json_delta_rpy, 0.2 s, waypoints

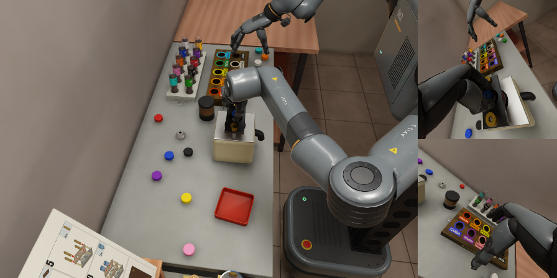R 489 -260 996, 0 0 -100, 100 0 0, 96, tips 17 -13 122, 29 106 123, 6 107 125, -18 107 121. L 507 46 976, -1 2 -100, -29 96 2, 16, tips 15 -29 123, 25 -61 124, 6 -61 124, -13 -42 56. Base. Camera 472 717 1642, 12 -64 -76, -99 -16 -2

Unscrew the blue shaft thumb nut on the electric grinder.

{"right": {"position": {"x": 0.8, "y": -0.7, "z": -0.4}}, "left": {"position": {"x": 1.5, "y": -1.7, "z": -1.3}, "rotation": {"roll": -0.3, "pitch": -0.4, "yaw": 23.0}, "grip": 0.01, "thumb": {"thumb_x": 5.0, "thumb_y": -23.2, "thumb_z": -7.0}, "index": {"index_x": -1.0, "index_y": 7.8, "index_z": -2.9}, "middle": {"middle_x": 0.0, "middle_y": 9.3, "middle_z": -3.6}, "ring": {"ring_x": 0.0, "ring_y": -0.8, "ring_z": 0.0}}}
